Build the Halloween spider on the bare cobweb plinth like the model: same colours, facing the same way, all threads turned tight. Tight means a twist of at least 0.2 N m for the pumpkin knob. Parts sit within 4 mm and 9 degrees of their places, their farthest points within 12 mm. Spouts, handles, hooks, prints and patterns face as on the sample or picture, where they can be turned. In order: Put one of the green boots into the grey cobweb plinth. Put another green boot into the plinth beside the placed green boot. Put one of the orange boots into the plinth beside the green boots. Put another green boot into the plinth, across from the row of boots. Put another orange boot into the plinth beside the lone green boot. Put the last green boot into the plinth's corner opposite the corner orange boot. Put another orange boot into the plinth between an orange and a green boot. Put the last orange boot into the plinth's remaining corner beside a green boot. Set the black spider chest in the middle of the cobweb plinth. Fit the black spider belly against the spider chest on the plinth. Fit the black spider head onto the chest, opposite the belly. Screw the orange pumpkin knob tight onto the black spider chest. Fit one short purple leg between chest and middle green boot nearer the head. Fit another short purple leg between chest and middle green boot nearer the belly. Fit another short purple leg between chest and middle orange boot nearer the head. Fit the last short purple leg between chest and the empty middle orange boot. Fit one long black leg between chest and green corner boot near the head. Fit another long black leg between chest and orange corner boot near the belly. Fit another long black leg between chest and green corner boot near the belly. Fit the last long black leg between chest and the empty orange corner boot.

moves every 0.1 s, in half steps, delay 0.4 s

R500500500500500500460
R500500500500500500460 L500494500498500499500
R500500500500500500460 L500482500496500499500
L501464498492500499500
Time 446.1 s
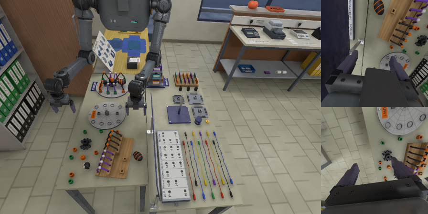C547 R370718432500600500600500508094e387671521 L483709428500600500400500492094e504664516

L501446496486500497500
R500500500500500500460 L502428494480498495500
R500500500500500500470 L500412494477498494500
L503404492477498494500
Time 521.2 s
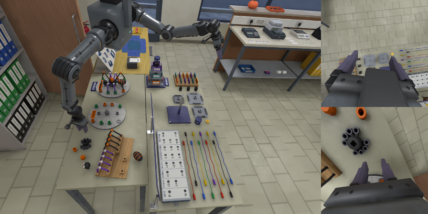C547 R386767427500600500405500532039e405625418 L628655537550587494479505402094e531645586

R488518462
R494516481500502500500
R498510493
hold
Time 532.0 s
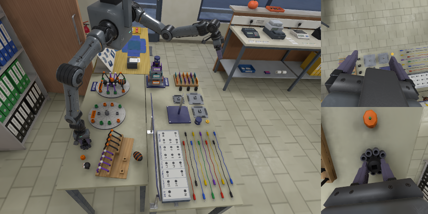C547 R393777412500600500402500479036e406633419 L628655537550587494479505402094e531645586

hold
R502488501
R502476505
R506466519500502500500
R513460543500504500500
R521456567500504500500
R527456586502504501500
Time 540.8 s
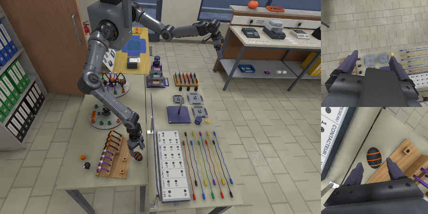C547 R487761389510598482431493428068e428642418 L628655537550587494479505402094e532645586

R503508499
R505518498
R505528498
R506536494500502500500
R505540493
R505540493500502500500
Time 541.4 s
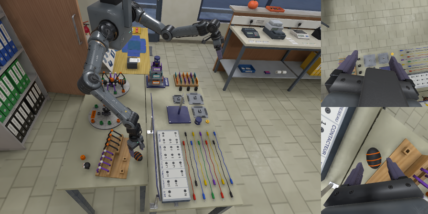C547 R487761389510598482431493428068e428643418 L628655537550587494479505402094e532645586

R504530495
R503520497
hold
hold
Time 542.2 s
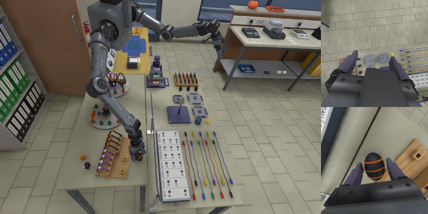C547 R489774387509598482430493429068e435652421 L628655537550587494479505402094e532645586

R500500500500500500460
R500500500500500500460
R500500500500500500460
R500500500500500500490
R500500500500500500490
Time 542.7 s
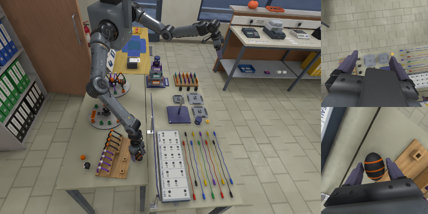C547 R489774387509598482430493429058e435652421 L628655537550587494479505402094e532645586

R500500500500500500490
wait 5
R499488502
R497476508500498500500
R485470524500494500500
R472470550500488500500
R459474575500480500500
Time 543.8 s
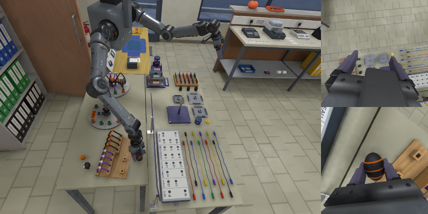C547 R489774387509598482430493429050e435652421 L628655537550587494479505402094e532645586

R450478593500476500500
R445480602503474499500
R445484608503472499500
R443488609500474500500
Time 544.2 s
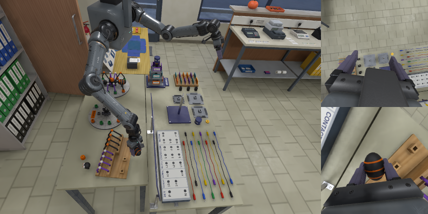C547 R485767395510598482436493424050e428646419 L628655537550587494479505402094e532645586

R443490609500474500500
R443490607502472501500
R443492607502474501500
R443494607500474500500
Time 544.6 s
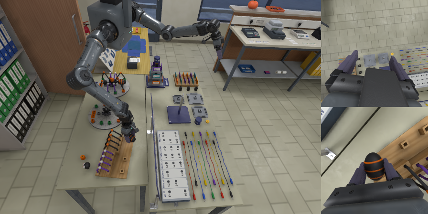C547 R473763418514598484452493412050e417636417 L628655537550587494479505402094e532645586

R443496609500472500500
R443498609502474501500
R443500607502474501500
R445502604501474498500
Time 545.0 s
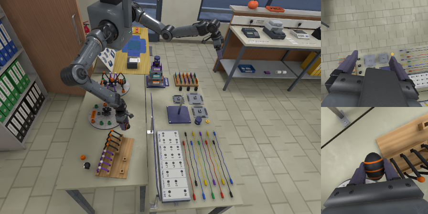C547 R460761442517598488471493404050e412632417 L628655537550587494479505402094e532645586

R449506599501476498500
R456510584500480500500
R467512563500484500500e505554517
R480514540500488500500e508540513
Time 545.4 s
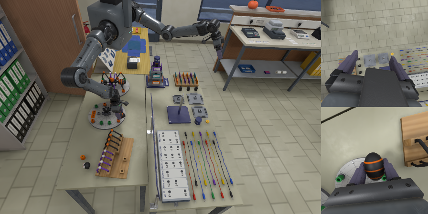C547 R447760466519598492492493401050e411636418 L628655537550587494479505402094e532645586

R491516520
R495510507500498500500
hold
hold
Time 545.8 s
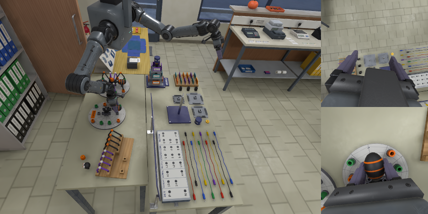C547 R438763483520598495506494400050e411648421 L628655538550587494479505402094e532645586

hold
hold
R500504500
R500508500500498500500
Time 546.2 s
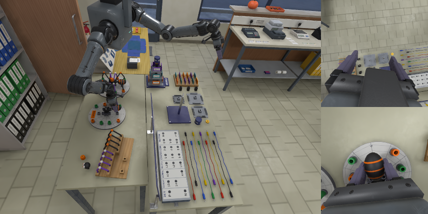C547 R437764485520598495508493401050e411652423 L628655537550587494479505402094e531645586

R500508500
R500508500
R500510500
R500510500
R500510500
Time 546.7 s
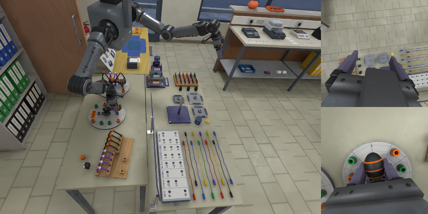C547 R437765485520598495509494401050e411652423 L628655537550587494479505402094e531645586

R500510500
R500512500
R500514500
R499514502
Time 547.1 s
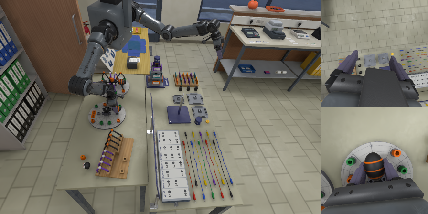C547 R437767485520598495508493401050e412653423 L628655537550587494479505402094e531645586

R499514502
R500514500
R500514500
R500514500
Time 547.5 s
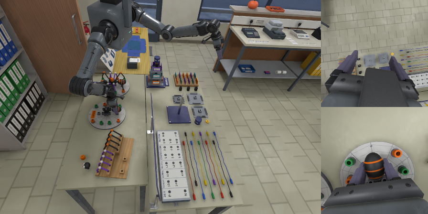C547 R437769485520598495508494401050e412654424 L628655537550587494479505402094e531645586

R499514502
hold
hold
R500508500500500500516
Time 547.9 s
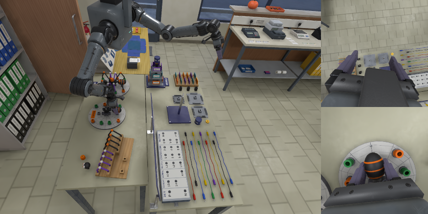C547 R437771485520598495508494401050e412656424 L628655537550587494479505402094e531645586

R500502500
hold
R500500500
hold
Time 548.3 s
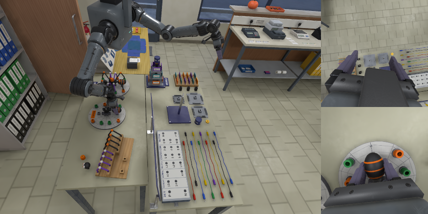C547 R437771485520598495508493401050e412656424 L628655537550587494479505402094e531645586

hold
hold
hold
R497488501
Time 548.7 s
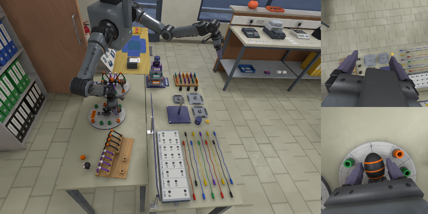C547 R437771485520598495508493401066e412656424 L628655537550587494479505402094e532645586

R495474502
R490458503
R487448500
R490452486
R492464470499500502500
R488474443499498504500
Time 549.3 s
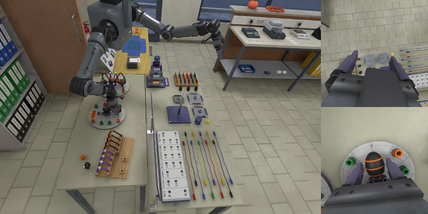C547 R437768485520598495508493401066e412654424 L628655537550587494479505402094e531645586

R483482416496496505500
R478488395495496507500
R473492384495496509500
R474494381495496507500
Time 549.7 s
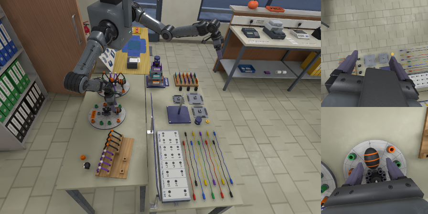C547 R434758482519598495509493401066e409645421 L628655537550587494479505402094e531645586

R472498380495494507500
R473500378495494509500
R477502379495496509500
R475504379495496509500e490476505
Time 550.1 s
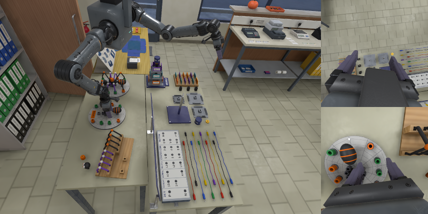C547 R430755460515599492512490401066e406625418 L628655537550587494479505402094e531645586

R474504381495496507500
R474506381495496507500
R474506381493496508500
R474508381493494508500
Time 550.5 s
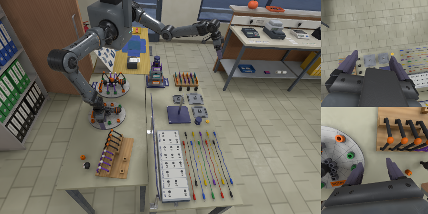C547 R424755433509599489516488402066e404613418 L628655537550587494479505402094e531645586

R473512383495494507500
R476514388495496507500
R478516395494496506500
R482518413494496504500
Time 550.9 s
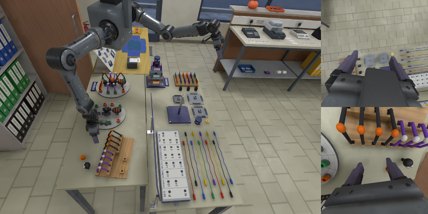C547 R418756406504599485520485403066e404612419 L628655537550587494479505402094e532645586

R485520435496498505500
R491518459
R497516480497498501500
hold
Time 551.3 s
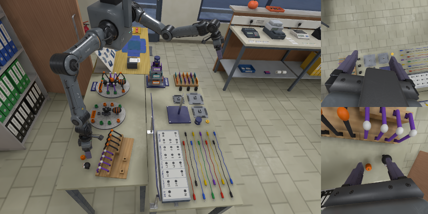C547 R412759380499598482525483405066e406619418 L628655537550587494479505402094e532645586

R500504500
R501500498
hold
R500500500500500500491
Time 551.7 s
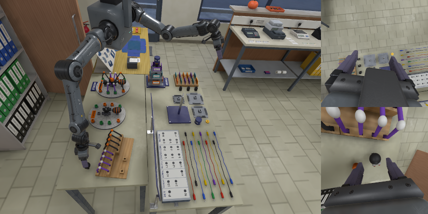C547 R410763370497598480527482405066e408627417 L628655537550587494479505402094e532645586

R501506498
R501514496
R502524494
R500532494
R500536494
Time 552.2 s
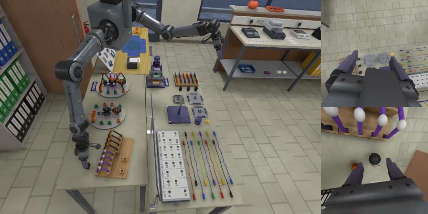C547 R410764370497598480527481406066e408627417 L628655537550587494479505402094e532645586

R500536494
R498528495
R497518497
R499508497
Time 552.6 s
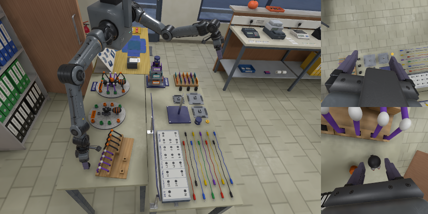C547 R410769369498598480527481406057e409633418 L628655537550587494479505402094e532645586

hold
hold
R500500500500500500460
R501500498500500500460
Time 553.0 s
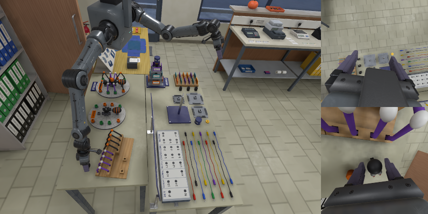C547 R410775368497598480527481406057e411640419 L628655537550587494479505402094e532645586

R501500498500500500460
R502500501500500500460
R500500500500500500460
hold
hold
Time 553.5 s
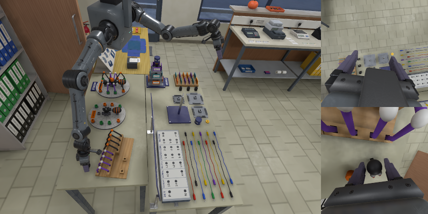C547 R410775367497598480527481406047e411640419 L628655537550587494479505402094e532645586

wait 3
R499490502
R499478508
R500472525
R495472549500502500500
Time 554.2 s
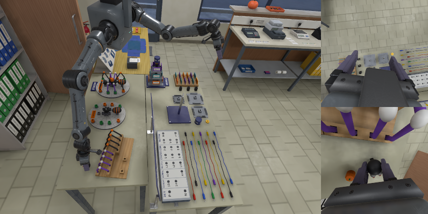C547 R410775367497598480527481406038e411640419 L628655537550587494479505402094e532645586

R492474576500504500500
R490476594500506500500
R491482605500506500500
R489486611500504500500
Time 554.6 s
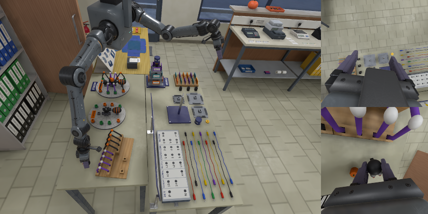C547 R410770371497598480527481406038e410635418 L628655537550587494479505402094e532645586

R489488615502504501500
R489488615502506501500
R490490613500506500500
R490492613500504500500
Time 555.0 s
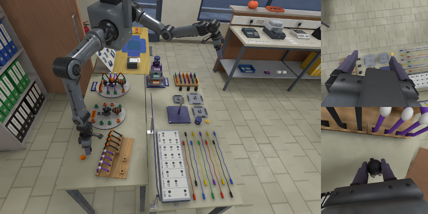C547 R408765393496598479523480405038e407623418 L628655537550587494479505402094e532645586

R490494613501504498500
R490496613500506500500
R489496615500506500500
R489498615500504500500
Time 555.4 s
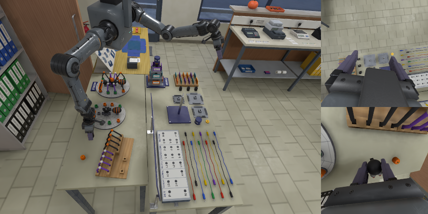C547 R405763418495598479519481404038e406619418 L628655537550587494479505402094e532645586

R488500612500504500500
R490500613500506500500
R489504609500506500500e504580512
R490508600500504500500e505590521
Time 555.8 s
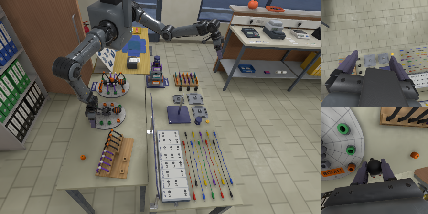C547 R403762444495598480515481403038e406624418 L628655537550587494479505402094e532645586

R495510581501502498500
R493512563500502500500
R496516537500502500500
R500516519
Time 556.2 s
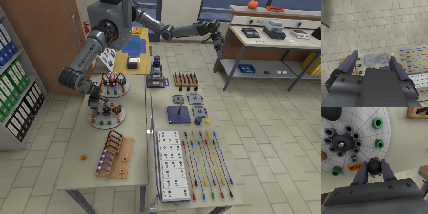C547 R401762468494598480512481403038e405640420 L627655537550587494479505402094e532645586

R500508506
hold
hold
hold
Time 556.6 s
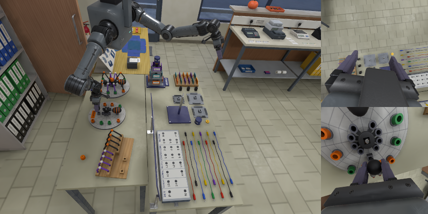C547 R400765481493598480510481402038e405655425 L628655538550587494479505402094e531645586

R500502500
R500506500
R500508500
R500508500500502500500
R502508501
R502510501
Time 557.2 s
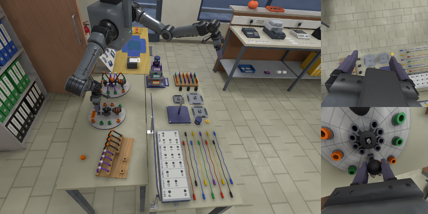C547 R399766481493598480510481402038e405656426 L628655537550587494479505402094e531645586

R500510500
R500510500
R500512500
R500512500
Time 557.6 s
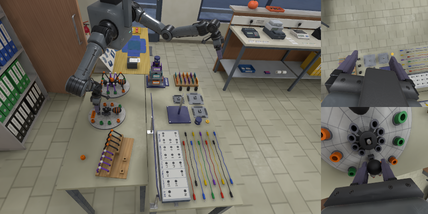C547 R399768481493598480509481402038e406657426 L628655537550587494479505402094e531645586

R500512500
R500514500
R502514501
R502514501
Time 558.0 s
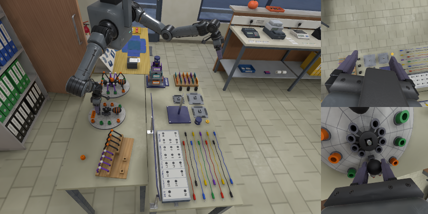C547 R399769481493598480509481402038e406658427 L628655537550587494479505402094e531645586

R502514501
R502514501
R502514501
hold
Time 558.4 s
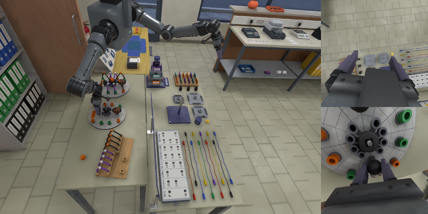C547 R399771481493598480509481402038e406659427 L628655537550587494479505402094e531645586

hold
R502508501501500498517
R500502500
R502500501
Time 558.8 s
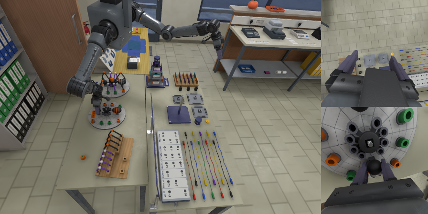C547 R399772481493598480509481402038e406659427 L627655537550587494479505402094e531645586

hold
hold
R500500500
hold
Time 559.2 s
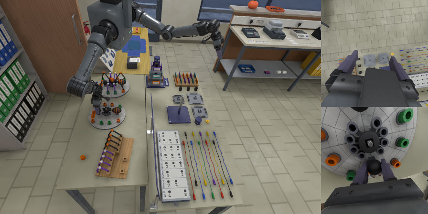C547 R399772481494598480509480402038e406659427 L628655537550587494479505402094e531645586

hold
R499488502
R501476504
R502462507
R502452507
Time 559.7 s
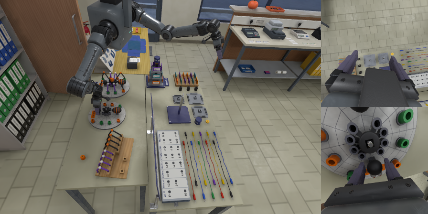C547 R400772481494598480509481402055e406659427 L628655537550587494479505402094e531645586

R501456492
R500466468502498501500
R500476439504498499500
R497482412505500498500
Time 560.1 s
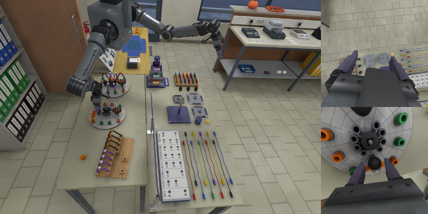C547 R400766482494598480509481402055e406657427 L628655537550587494479505402094e531645586

R494488396507500498500
R495494386507500498500
R494498384507500498500
R492500383507500498500
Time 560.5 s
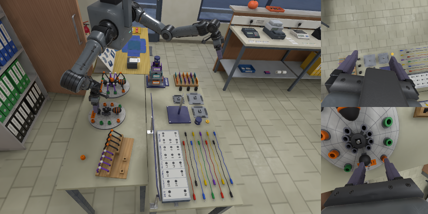C547 R400759473494598482510483402055e405645422 L628655537550587494479505402094e531645586

R495504382507500498500
R497506382507500498500
R496510384507500498500
R494512384507500498500
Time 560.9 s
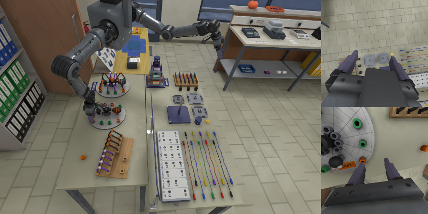C547 R399758447496599487509488401055e405622418 L628655537550587494479505402094e531645586

R496516384505500498500
R497520387505500498500
R495528394507500498500
R496534401505500498500
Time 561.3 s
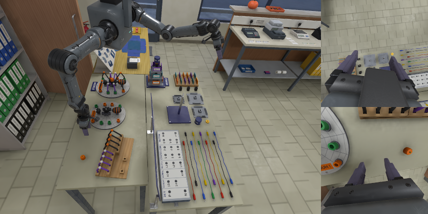C547 R397759421497600493509493401055e404614418 L628655537550587494479505402094e531645586

R497538423504498499500
R498540446503498499500
R499534472501500498500
R498524489500500500500
